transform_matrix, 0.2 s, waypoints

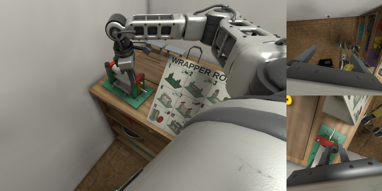R 431 -272 970, -11 -13 -99, -78 63 0, 28. L 263 308 1148, 0 0 -100, 0 -100 0, 110. Base. Head -40 51. Camera 98 -49 1341, 48 -40 -78, -64 -77 0
right matrix: -0.619 -0.778 -0.107 0.431 -0.767 0.628 -0.130 -0.272 0.168 0.002 -0.986 0.970; gripper: 0.028
left matrix: 1.000 0.000 0.000 0.263 0.000 -1.000 0.000 0.308 0.000 0.000 -1.000 1.148; gripper: 0.110
base: 0.000 0.000 0.000
head: -0.698 0.889

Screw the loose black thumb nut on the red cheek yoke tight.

right matrix: -0.627 -0.778 -0.032 0.431 -0.778 0.628 -0.039 -0.272 0.050 0.000 -0.999 0.970; gripper: 0.024
